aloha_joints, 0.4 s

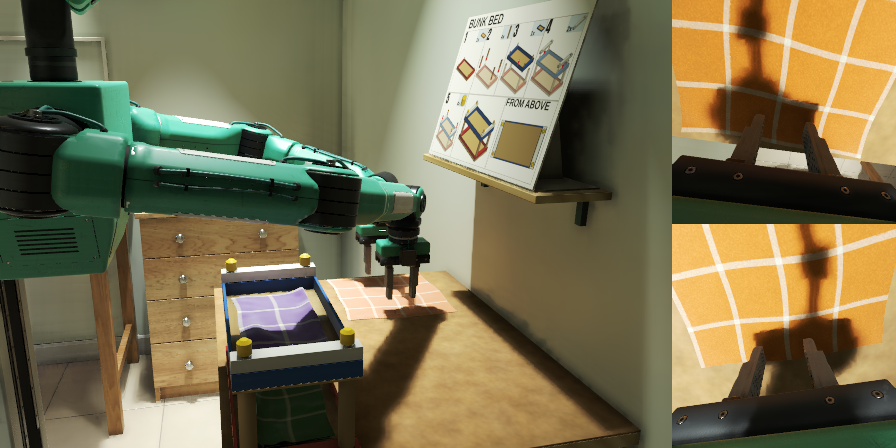R joints 80 -3 -98 49 -92 79 -36, 698 73 45, -1 -1 -100, 100 -2 -1, 43. L joints 79 34 -95 73 84 -78 -51, 700 245 42, -1 0 -100, -100 1 1, 43. Torso joints 623. Base. Camera 292 -1020 518, 22 94 -26, 97 -23 0
[1.383, 0.597, -1.650, 1.274, 1.473, -1.354, -0.890, 0.39, 1.404, -0.061, -1.709, 0.854, -1.613, 1.373, -0.625, 0.39, 0.623, 0.000, 0.000, 0.000]

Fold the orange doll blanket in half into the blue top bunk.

[1.359, 0.593, -1.650, 1.248, 1.460, -1.329, -0.907, 0.39, 1.380, -0.091, -1.717, 0.798, -1.623, 1.350, -0.646, 0.39, 0.623, 0.000, 0.000, 0.000]
